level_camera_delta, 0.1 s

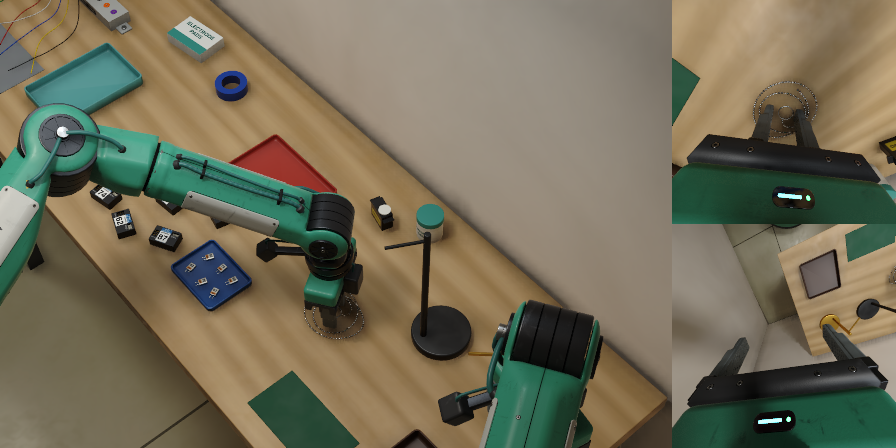R 160 1082 526, 0 100 0, -47 0 88, 110. L -59 1426 930, 0 100 0, 29 0 96, 31. Camera 1438, -3 79 61, 100 4 0

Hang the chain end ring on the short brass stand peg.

R500500500 L500500500500500500500
